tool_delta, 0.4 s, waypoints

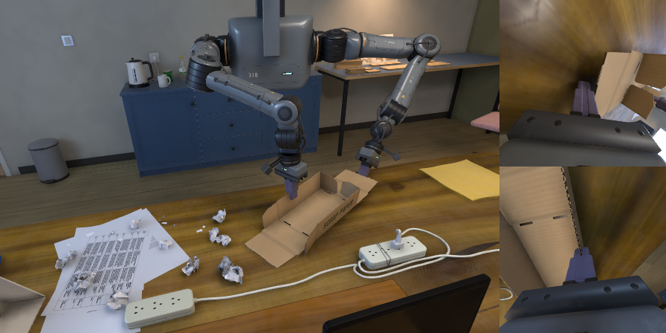R 114 549 870, 7 100 5, -67 1 74, 2. L 386 603 1026, -42 82 -39, -61 -57 -55, 0. Base. Camera 624, -2 45 89, 100 4 0

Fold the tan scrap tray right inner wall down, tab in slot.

R496501521500514499498 L501522494500500500501 B500500500
